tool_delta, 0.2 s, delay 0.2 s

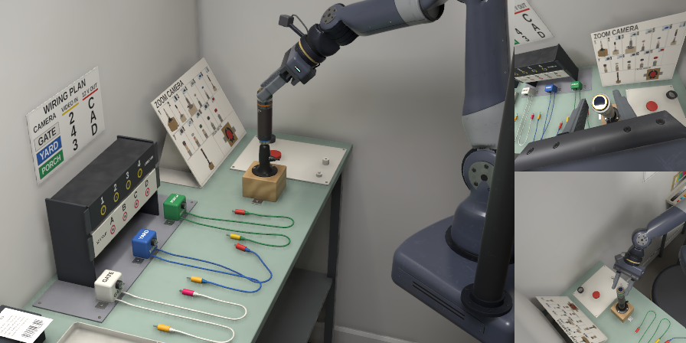R 16 656 1549, -70 70 10, 15 0 99, 48. Camera 912, 0 49 87, 100 0 0

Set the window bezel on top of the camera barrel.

R480518459499501501503
